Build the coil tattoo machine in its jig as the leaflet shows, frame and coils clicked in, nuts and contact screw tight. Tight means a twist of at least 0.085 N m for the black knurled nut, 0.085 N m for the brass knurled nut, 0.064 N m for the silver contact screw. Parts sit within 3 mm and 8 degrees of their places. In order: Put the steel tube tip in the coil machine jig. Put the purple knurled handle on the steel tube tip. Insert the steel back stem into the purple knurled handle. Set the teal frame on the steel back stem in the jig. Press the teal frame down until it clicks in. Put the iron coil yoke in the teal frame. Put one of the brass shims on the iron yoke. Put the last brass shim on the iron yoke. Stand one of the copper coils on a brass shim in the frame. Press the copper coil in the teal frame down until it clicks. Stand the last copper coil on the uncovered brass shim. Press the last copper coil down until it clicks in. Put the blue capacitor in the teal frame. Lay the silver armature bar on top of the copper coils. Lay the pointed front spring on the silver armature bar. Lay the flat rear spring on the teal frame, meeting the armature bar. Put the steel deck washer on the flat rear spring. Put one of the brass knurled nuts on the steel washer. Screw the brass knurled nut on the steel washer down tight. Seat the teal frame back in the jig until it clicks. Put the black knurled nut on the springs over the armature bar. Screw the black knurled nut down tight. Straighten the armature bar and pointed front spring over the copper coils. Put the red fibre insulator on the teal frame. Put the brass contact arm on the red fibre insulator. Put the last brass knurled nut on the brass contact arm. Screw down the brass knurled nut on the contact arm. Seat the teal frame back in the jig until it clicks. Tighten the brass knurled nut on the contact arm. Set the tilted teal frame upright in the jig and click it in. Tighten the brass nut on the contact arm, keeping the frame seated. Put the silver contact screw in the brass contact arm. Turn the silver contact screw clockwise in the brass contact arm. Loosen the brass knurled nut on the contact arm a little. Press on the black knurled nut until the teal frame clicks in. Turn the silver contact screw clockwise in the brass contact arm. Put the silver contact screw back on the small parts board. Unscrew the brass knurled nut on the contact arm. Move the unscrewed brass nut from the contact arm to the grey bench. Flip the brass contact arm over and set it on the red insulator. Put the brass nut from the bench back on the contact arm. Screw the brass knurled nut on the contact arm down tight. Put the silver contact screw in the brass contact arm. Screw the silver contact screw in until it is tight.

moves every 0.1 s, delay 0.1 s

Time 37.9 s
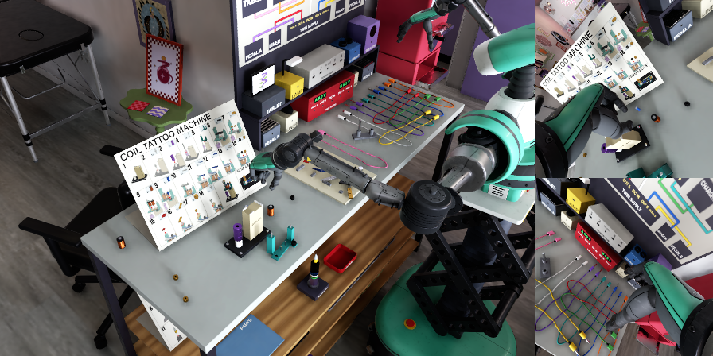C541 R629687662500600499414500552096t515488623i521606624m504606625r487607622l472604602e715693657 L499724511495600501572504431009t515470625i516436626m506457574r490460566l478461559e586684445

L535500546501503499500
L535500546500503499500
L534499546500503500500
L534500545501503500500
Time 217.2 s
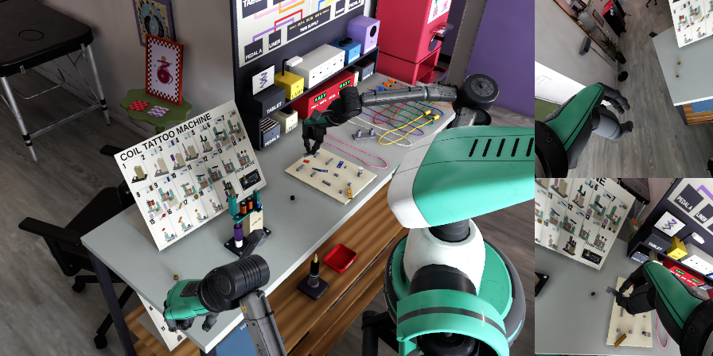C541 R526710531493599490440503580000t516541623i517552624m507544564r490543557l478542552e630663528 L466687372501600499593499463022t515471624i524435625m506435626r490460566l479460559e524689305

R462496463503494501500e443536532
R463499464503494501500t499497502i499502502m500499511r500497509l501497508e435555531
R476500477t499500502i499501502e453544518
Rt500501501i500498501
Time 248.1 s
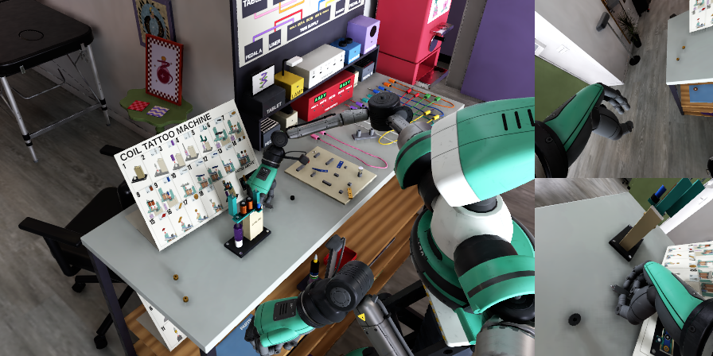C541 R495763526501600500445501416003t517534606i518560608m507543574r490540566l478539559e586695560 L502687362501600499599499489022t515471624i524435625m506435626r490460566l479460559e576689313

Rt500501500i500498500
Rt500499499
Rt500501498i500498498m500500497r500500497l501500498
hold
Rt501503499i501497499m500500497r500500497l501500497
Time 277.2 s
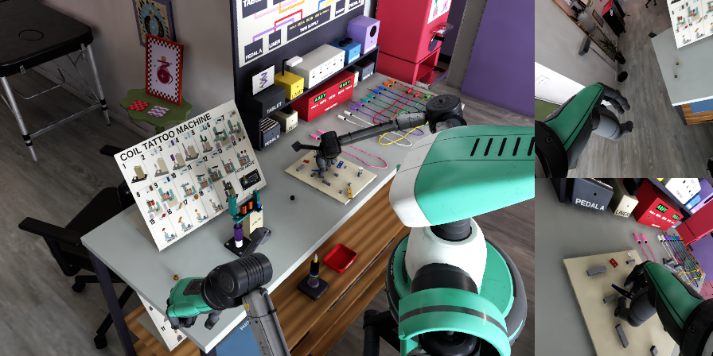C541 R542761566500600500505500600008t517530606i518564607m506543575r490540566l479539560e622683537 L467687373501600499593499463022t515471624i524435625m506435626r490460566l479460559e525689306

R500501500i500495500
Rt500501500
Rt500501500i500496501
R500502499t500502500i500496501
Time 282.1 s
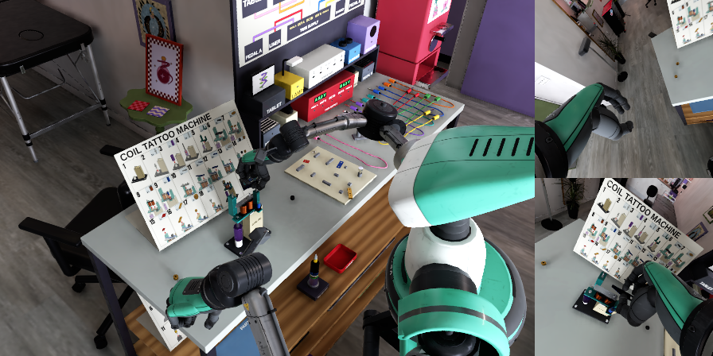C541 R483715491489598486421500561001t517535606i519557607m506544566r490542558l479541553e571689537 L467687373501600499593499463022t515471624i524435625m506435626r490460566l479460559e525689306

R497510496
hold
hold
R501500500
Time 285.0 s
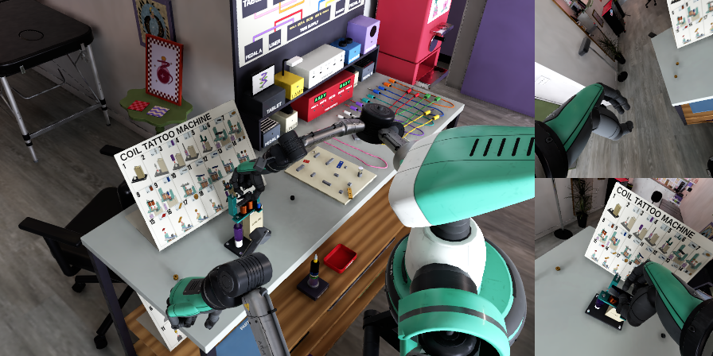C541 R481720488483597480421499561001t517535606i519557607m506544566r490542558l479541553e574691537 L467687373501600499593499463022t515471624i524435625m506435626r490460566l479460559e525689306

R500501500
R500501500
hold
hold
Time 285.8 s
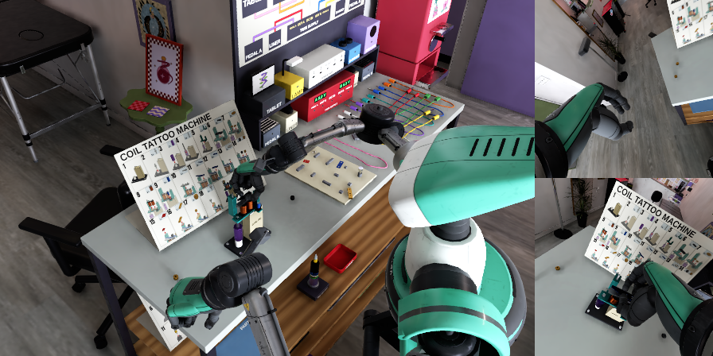C541 R481720488483597480421499561000t517535606i519556607m506544566r490542558l479541553e574691537 L467687373501600499593499463022t515471624i524435625m506435626r490460566l479460559e525689306

hold
R501499500
hold
hold
R501500499
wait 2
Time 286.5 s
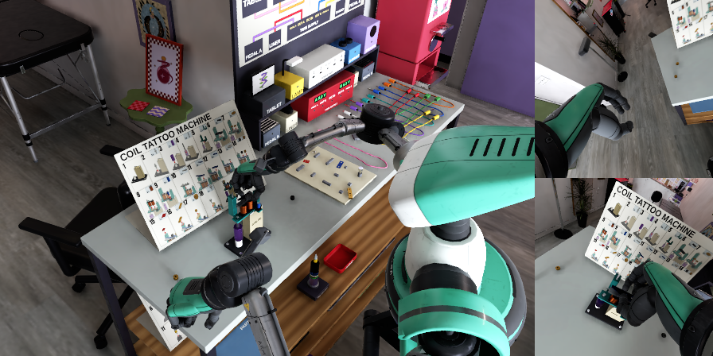C541 R482720488483596480421499561000t517535606i519556607m506544566r490542558l479541553e574691537 L467687373501600499593499463022t515471624i524435625m506435626r490460566l479460559e525689306

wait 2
R500500500
R500501500
hold
R500501500
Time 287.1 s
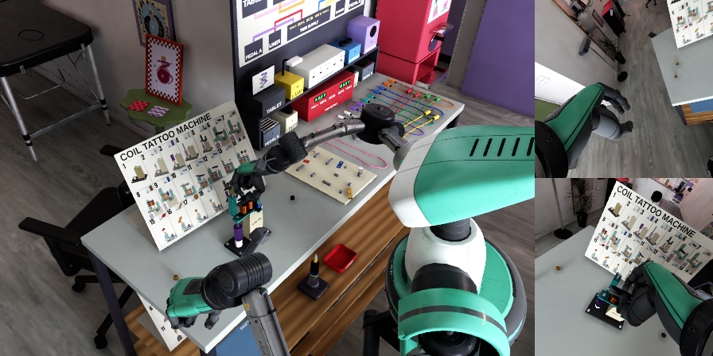C541 R482720488483597480421499561000t517535606i519556607m506544566r490542558l479541553e574691537 L467687373501600499593499463022t515471624i524435625m506435626r490460566l479460559e525689306

hold
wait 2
R501501500
R501502500
R500503500
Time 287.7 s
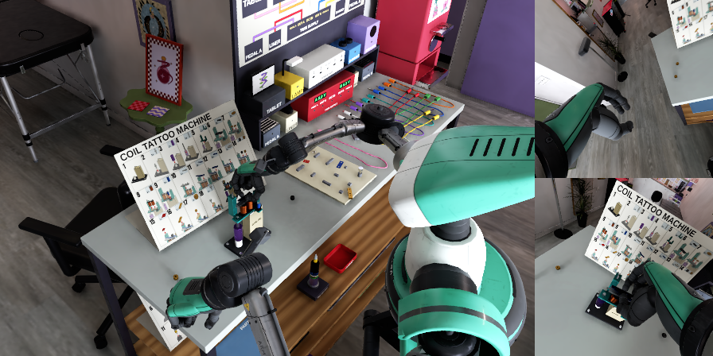C541 R482721488483597480421499561000t517535606i519556607m506544566r490542558l479541553e574691538 L467687373501600499593499463022t515471624i524435625m506435626r490460566l479460559e525689306

R500503500
R500503500
R500503500
hold
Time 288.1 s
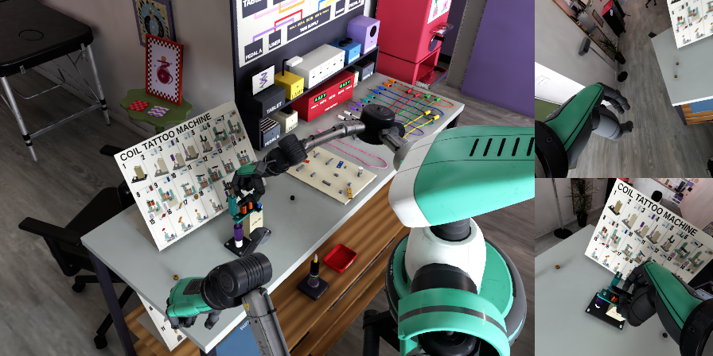C541 R482722488483597480421499561000t517535606i519556607m506544566r490542558l479541553e574691538 L467687373501600499593499463022t515471624i524435625m506435626r490460566l479460559e525689306

R500500500
hold
hold
hold
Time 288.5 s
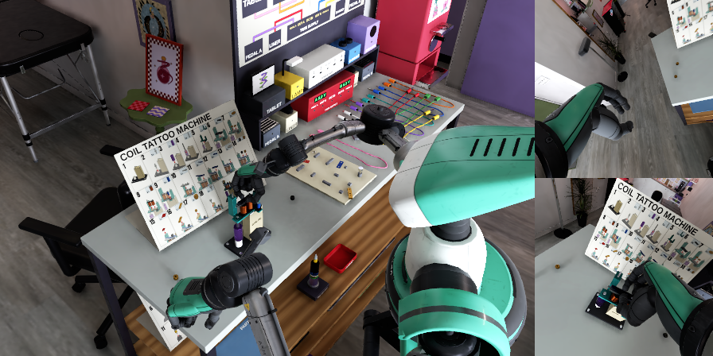C541 R482722488483597480421499561000t517535606i519556607m506544566r490542558l479541553e574692538 L467687373501600499593499463022t515471624i524435625m506435626r490460566l479460559e525689306

hold
hold
R500499500
hold
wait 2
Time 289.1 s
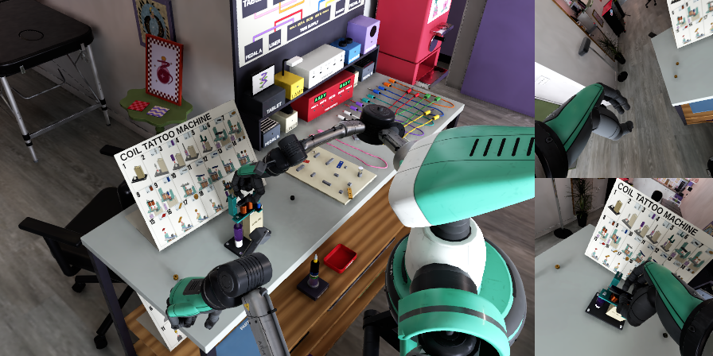C541 R482722488483597480421499561000t517535606i519556607m506544566r490542558l479541553e574692538 L467687373501600499593499463022t515471624i524435625m506435626r490460566l479460559e525689306

Rt500503499i500498499
Rt500501500i500499500
Rt500499500i500501500
Rt500498500
Rt500497500i500502500
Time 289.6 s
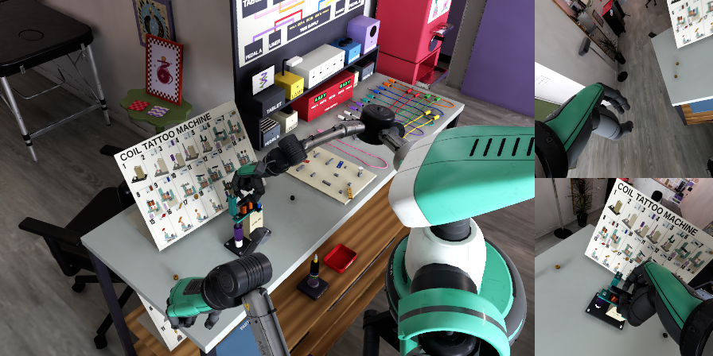C541 R482722488483597480421499561001t517535606i519557607m506544566r490542558l479541553e574692538 L467687373501600499593499463022t515471624i524435625m506435626r490460566l479460559e525689306

Rt500498500
R501499500t501500500i499503500m500500502r500500502l500500502
R501496500m500499505r500500503l500499502
R500491500m500500503r500500504l501498503
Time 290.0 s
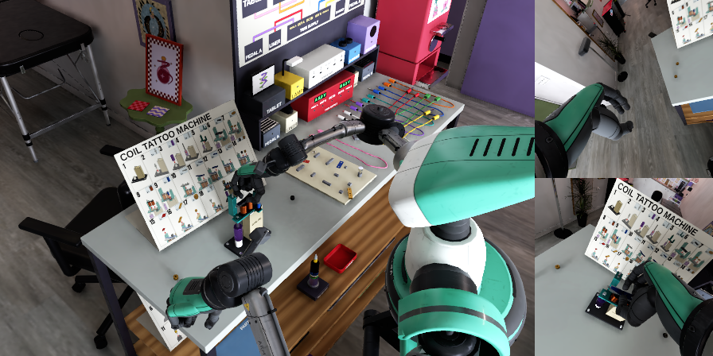C541 R482722488483597480421499561003t517533606i518559607m506544566r490542559l479541553e574692538 L467687373501600499593499463022t515471624i524435625m506435626r490460566l479460559e525689306

R500487500m500500502r500500503l501498503
R500485500m500500502
R500489500m500500502r500500502l500500502
Rm500500502
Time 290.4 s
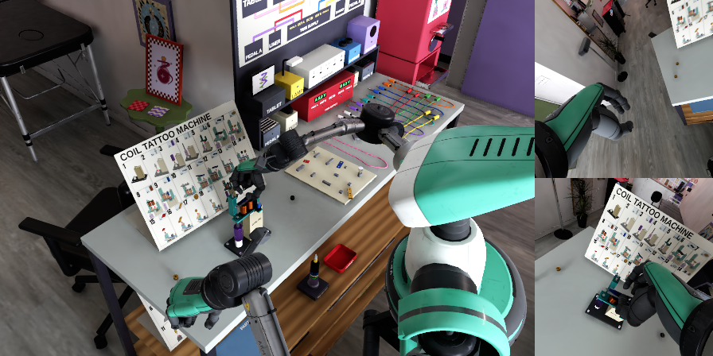C541 R482718488483597480421499561004t518534606i518561607m506544570r490542563l479538557e574690537 L467687373501600499593499463022t515471624i524435625m506435626r490460566l479460559e525689306

Rm500500502r500500502l500500501
Rm500500502r500499501l500500501
Rm500500502r500499501l500500501
R503500504501500498500m500500502
R508499510504501496500r500499501
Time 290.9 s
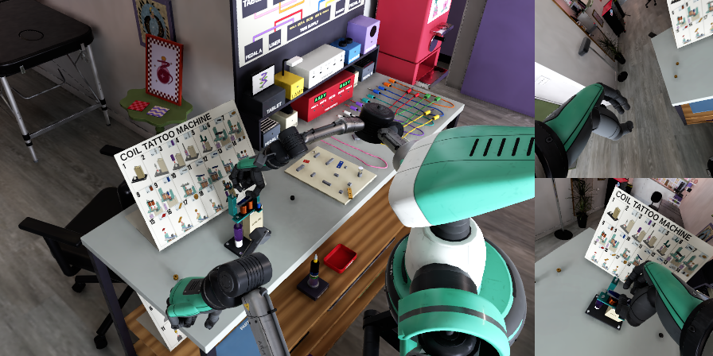C541 R482717488483597480421499561003t518534606i518561607m506543573r490541565l479539559e573690537 L467687373501600499593499463022t515471624i524435625m506435626r490460566l479460559e525689306

R514499518507502493500
R519499523510503490500
R521499525511503490500
R519498523510503491500
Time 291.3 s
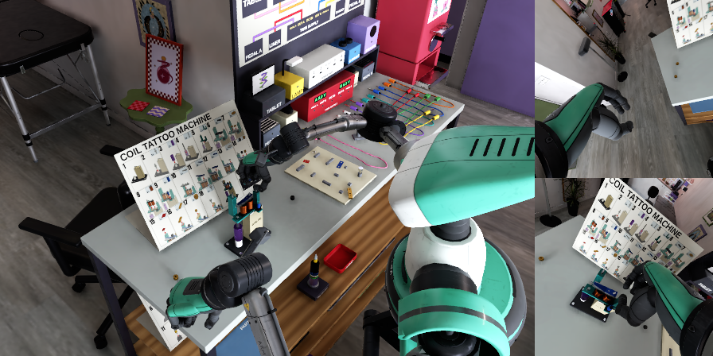C541 R488716496493599491423501563003t518534606i518561607m506543574r490540566l479539559e575689538 L467687373501600499593499463022t515471624i524435625m506435626r490460566l479460559e525689306

R514499517507502493500
hold
hold
hold
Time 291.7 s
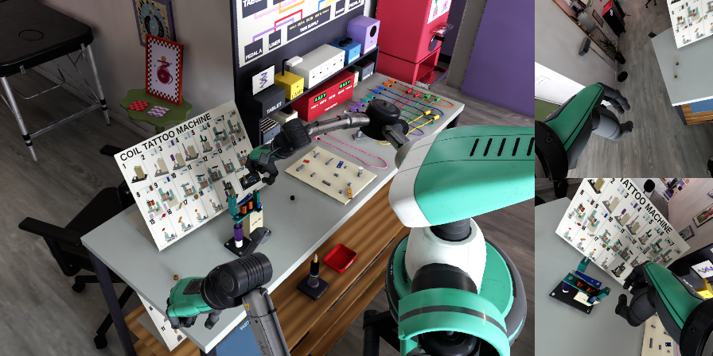C541 R493716502500600499424501565003t518534606i518561607m506543574r490540566l479539559e577688539 L467687373501600499593499463022t515471624i524435625m506435626r490460566l479460559e525689306

Ri500500501
Rt500496505i499505507
Rt500484514i497518515
Rt500471518i497534516
Rt500462512i499534509
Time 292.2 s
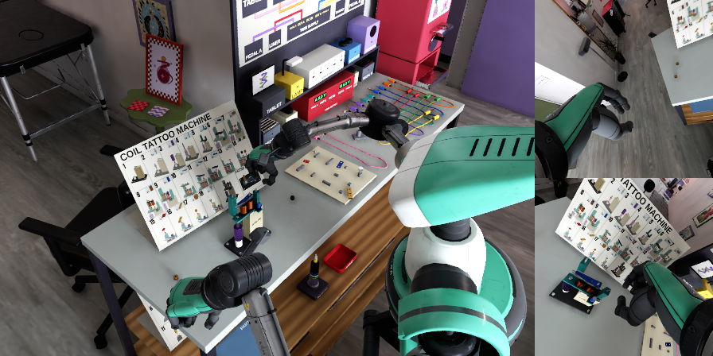C541 R493716502501600499424501565019t518524616i516573620m506543574r490540566l479539559e577688538 L467687373501600499593499463022t515471624i524435625m506435626r490460566l479460559e525689306

Rt499470503i501525500
Rt497483498
Ri500504499
hold
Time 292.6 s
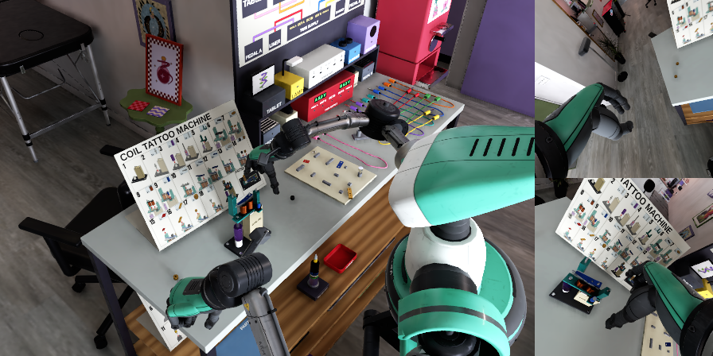C541 R493716502501600499424501565069t517490624i516604624m506543574r490540566l479539559e577688538 L467687373501600499593499463022t515471624i524435625m506435626r490460566l479460559e525689306

hold
R505498506501501500500t500506501i500499500
R512498513502502500500t500512502i500493502
R521502524503505501500t500516501i500488501
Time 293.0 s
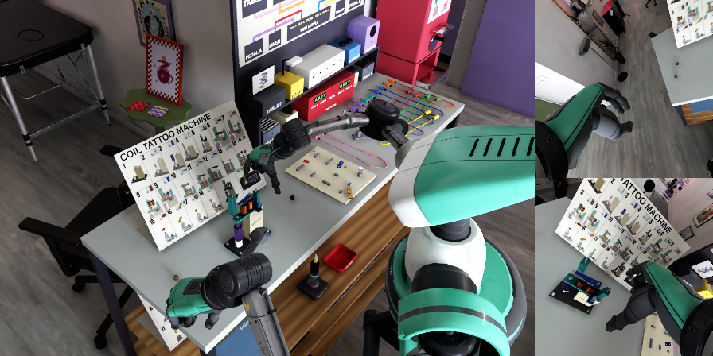C541 R493716503501600499424501565070t515489623i515605624m506543574r490540566l479539559e577688539 L467687373501600499593499463022t515471624i524435625m506435626r490460566l479460559e525689306

R528509532503506502500t500513500i500485501
R533513537504507503500t500510500i500488500
R535515539504508503500t500511500i500488500
R535515539504508503500t500514500i500488500
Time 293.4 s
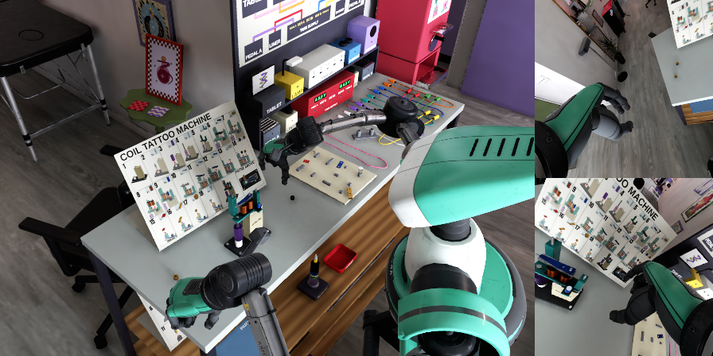C541 R505720516497600505431495572043t515508624i515587625m506543574r490540566l479539559e598687541 L467687373501600499593499463022t515471624i524435625m506435626r490460566l479460559e525689306

R534515539504508502500t500513500i500488500
R534514539504508502500t500510500i500488500
R535515539504508502500t500508500i500488500e548493487
R535515539504508503500t500509500i500488500
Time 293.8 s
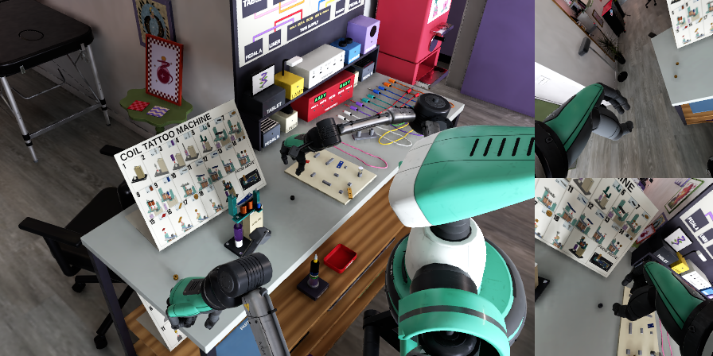C541 R517725530495599510438489578022t515521625i516574626m506543574r490540566l479539559e614684539 L467687373501600499593499463022t515471624i524435625m506435626r490460566l479460559e525689306

R535515539504508503500t500510500i500494500
R535514539505508502500t500504500i500494500
R535515539505508502500t500504500
R534515539504508503500t500503499i500494499
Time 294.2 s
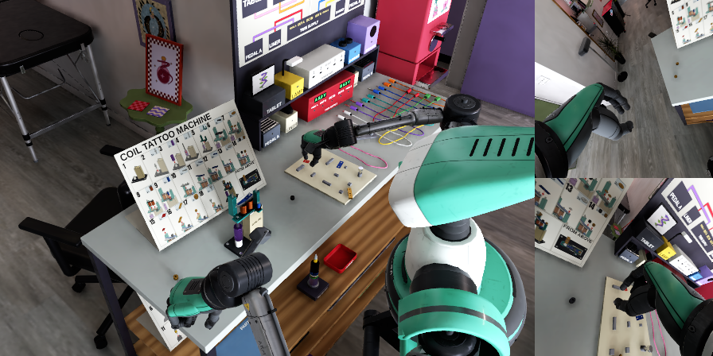C541 R531731546493598516448483583007t515531625i516563626m506543574r490540566l479539559e633681532 L468687373501600499593499463022t515471624i524435625m506435626r490460566l479460559e525689306

R535515540504508503500t500502500i500499500e528495480
R535514539505508503500e525497481
R535514539505508503500e519497483
R533515538504508502500e516497486
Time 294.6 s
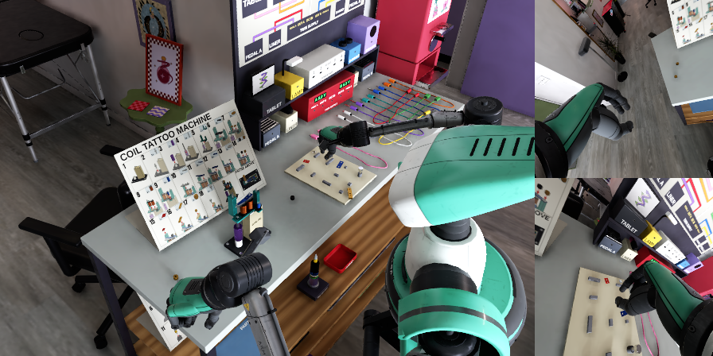C541 R545737562491597523458476587003t515533624i516560626m506543574r490540566l479539559e644678524 L467687373501600499593499463022t515471624i524435625m506435626r490460566l479460559e525689306

R530514535504507502500
R522515526503505502500
R514516516502503501500
R506511507
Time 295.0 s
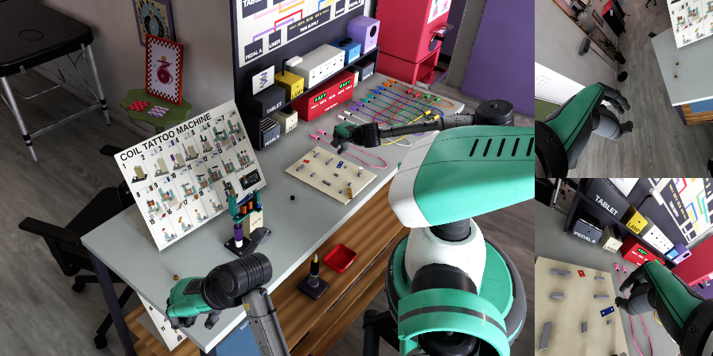C541 R557743576491595528467470589004t515533625i516560626m506543574r490540566l479539559e649677519 L467687373501600499593499463022t515471624i524435625m506435626r490460566l479460559e525689306

R502504502
hold
hold
hold
R500510499
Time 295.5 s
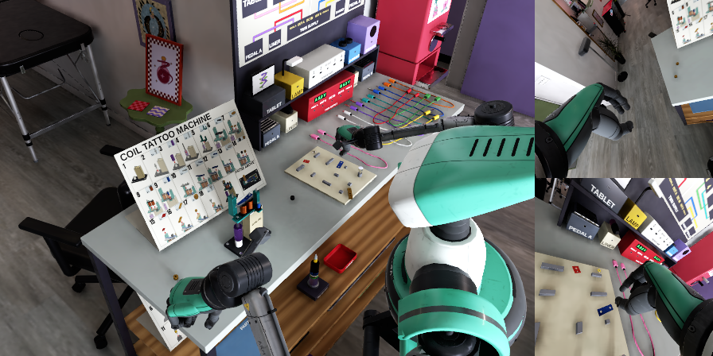C541 R559746578491595529468469590004t515533625i516560626m506543574r490540566l479539559e649678520 L467687373501600499593499463022t515471624i524435625m506435626r490460566l479460559e525689306

R500520498500501501500
R500522498
R500516499
R500511499
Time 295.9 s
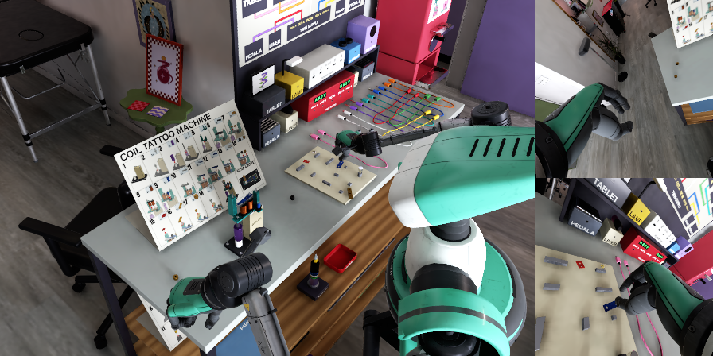C541 R558752577490595529469469590004t515533625i516560626m506543574r490540566l479539559e647679521 L467687373501600499593499463022t515471624i524435625m506435626r490460566l479460559e525689306

R500508499
R501506502
R503504506
R503504510
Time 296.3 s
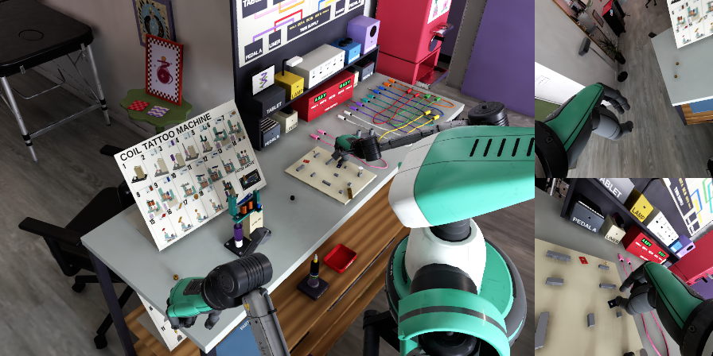C541 R558755578490595529469469590001t516535624i516560626m506543574r490540566l479539559e646680522 L468687373501600499593499463022t515471624i524435625m506435626r490460566l479460559e525689306

R503504513
R501503514t498496501
R501503514
R501501511t498495501
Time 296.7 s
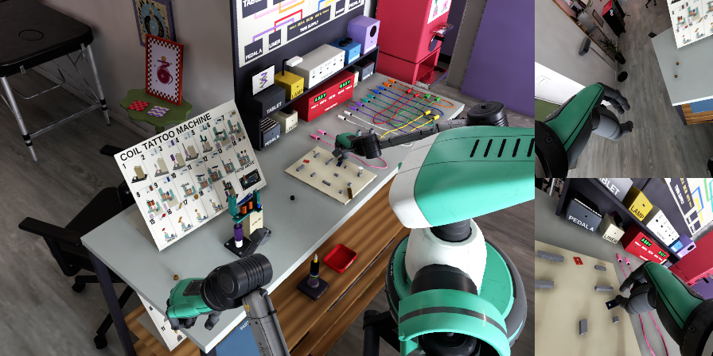C541 R559755582490595529469469590001t516536624i516560626m506543574r490540566l479539559e646680523 L468687373501600499593499463022t515471624i524435625m506435626r490460566l479460559e525689306

R501498507t498495501
R501491504t498495501
R501484502t498496501
R500476500500500500500t500500499e506496494
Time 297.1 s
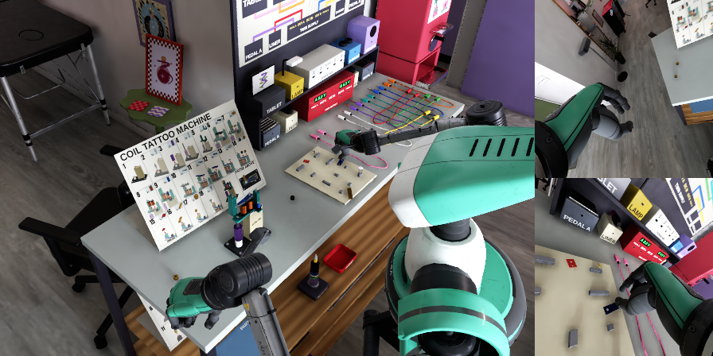C541 R559754584490595529469469590005t514532625i516560626m506543574r490540566l479539559e646679523 L467687373501600499593499463022t515471624i524435625m506435626r490460566l479460559e525689306

R500473499t501502500e507496493
R500481499
Rt501502500
hold
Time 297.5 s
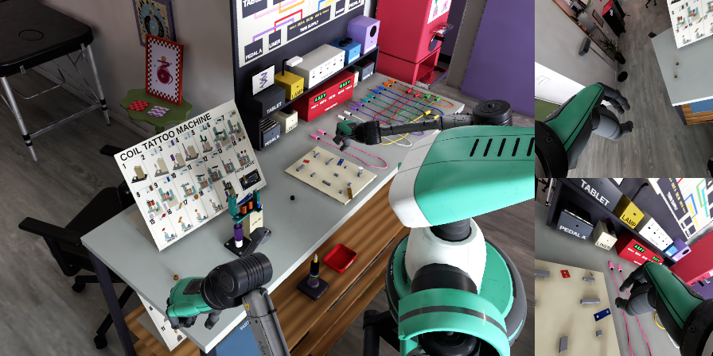C541 R559745584490595529469469590004t515532625i516560626m506543574r490540566l479539559e648678520 L468687373501600499593499463022t515471624i524435625m506435626r490460566l479460559e525689306

R500500501
hold
Rt500498500i500502500
Rt500489502i499513502
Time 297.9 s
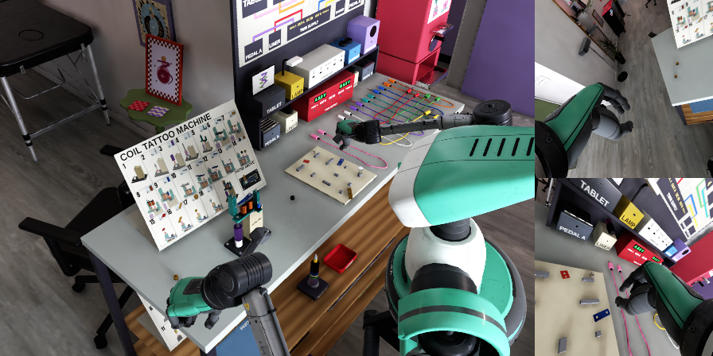C541 R559745585490595529469469590003t515534624i516560626m506543574r490540566l479539559e648677520 L467687373501600499593499463022t515471624i524435625m506435626r490460566l479460559e525689306

Rt500474502i499525502
Rt500465500i498536499
Rt500466497i500525498
Ri501516497
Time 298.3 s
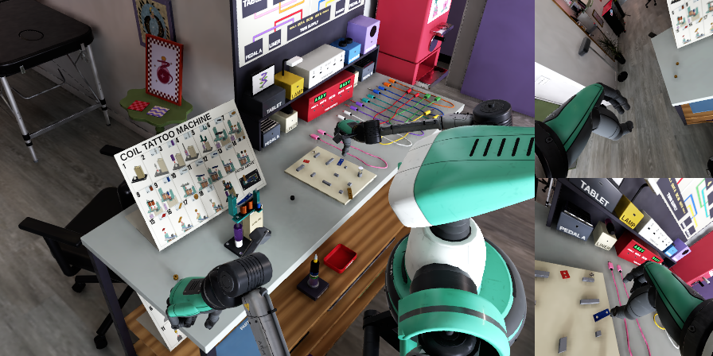C541 R559745585490595529469469590048t515504626i514592627m506544574r490540566l479539559e648677520 L467687373501600499593499463022t515471624i524435625m506435626r490460566l479460559e525689306

Rt500489497i501510497
hold
hold
Rt500499500
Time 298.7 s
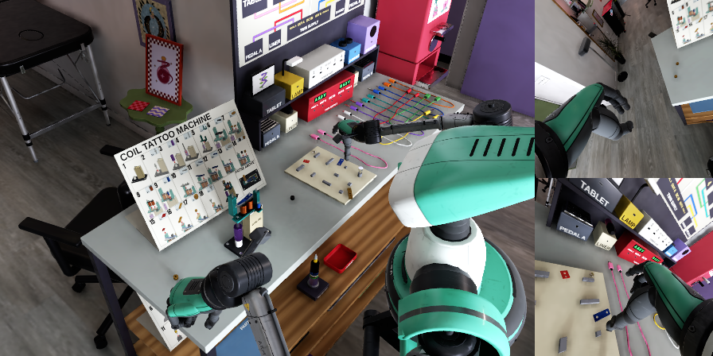C541 R559745584490595529469469590071t515488623i515605624m506544574r490540566l479539559e648677520 L467687373501600499593499463022t515471624i524435625m506435626r490460566l479460559e525689306

R500500500499498499500t500511502i500488502
R501501499498494498500t500516501i500483498
R502502499496490497500t500515499i500484495
R502504498495487496500t500510494i500488488
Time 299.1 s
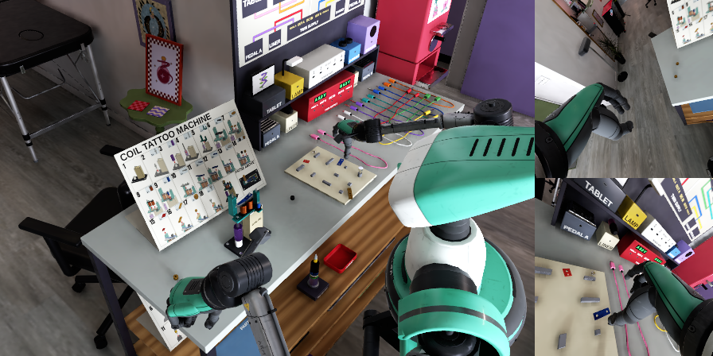C541 R559745584491596527463472589051t515501625i515590624m506544574r490540566l479539559e648677520 L467687373501600499593499463022t515471624i524435625m506435626r490460566l479460559e525689306

R501504498494485496500t500510488i501488486
R502505498494483496500t501510485i501489489
R502504499494482495500t501510488i501490495
R502504498494482495500t501512493i501491498
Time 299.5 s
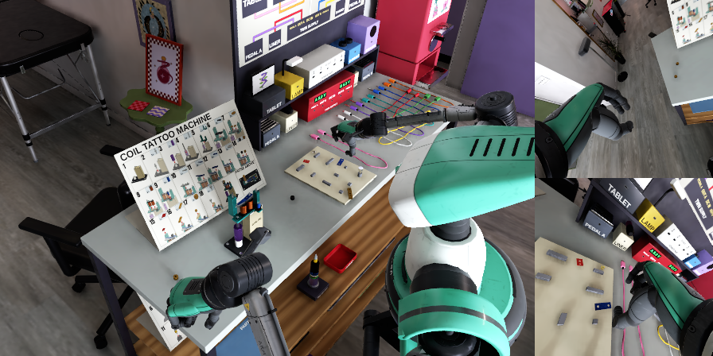C541 R560747583492598517444482581030t516514611i516575608m506544574r490540566l479539559e648671519 L467687373501600499593499463022t515471624i524435625m506435626r490460566l479460559e525689306

R501504497493483495500i501495500
R501504498494485496500t501509499i501495500e476469505
R500503499495486496500t500499499i500498499m500500499r500500499e482483505
R500503499495486496500t500496500i500498500m500500501r499500500
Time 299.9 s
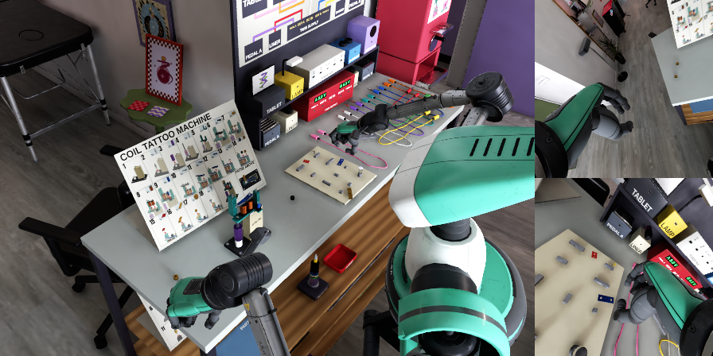C541 R561749582496600507426492567015t517526606i517567608m506543574r490540566l479539559e640658520 L467687373501600499593499463022t515471624i524435625m506435626r490460566l479460559e525689306

R500504498494485496500t500501500i500499500m500500501
R501508498495488497500t500503500m500500501
R501513498497492499500t501504500
R501511498499496499500t501500500i500498500
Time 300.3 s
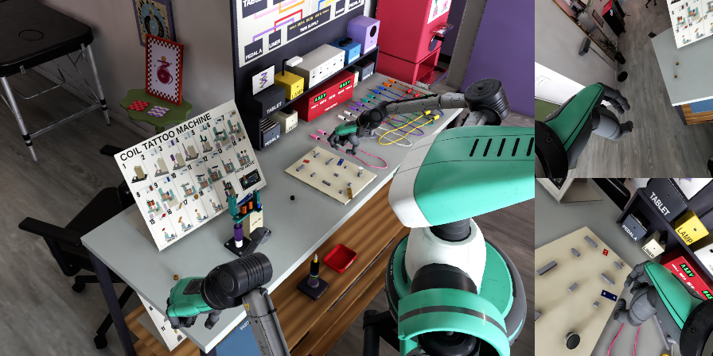C541 R562753581500600500415500553014t517526606i517566608m506543575r490540566l479539559e641665523 L468687373501600499593499463022t515471624i524435625m506435626r490460566l479460559e525689306

Rt500502500i500496499m500500498r500501498l500501499
Rt499500500i500499500m500500499r501500500l500500501
Rt500503499i500498499m500500499r501500500l501500500
Rt501501500i500502500m500500501r500500501l501500501
R501504500t501501500
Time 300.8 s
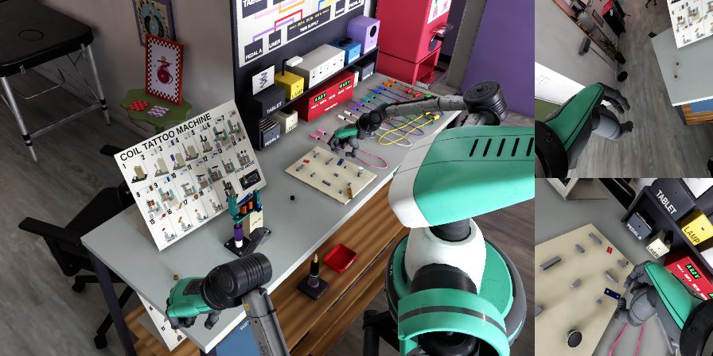C541 R562754581501600500414501552011t517527606i518564607m506543573r490540566l479539559e641666523 L467687373501600499593499463022t515471624i524435625m506435626r490460566l479460559e525689306

R501512501
R501517501
R501517501
R501512500
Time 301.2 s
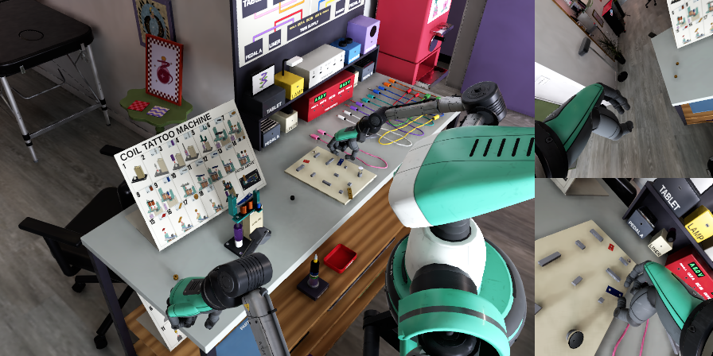C541 R562758581501600500414501552011t518528606i518566607m506543574r490540566l479539560e640667524 L467687373501600499593499463022t515471624i524435625m506435626r490460566l479460559e525689306

R500506500
hold
hold
hold
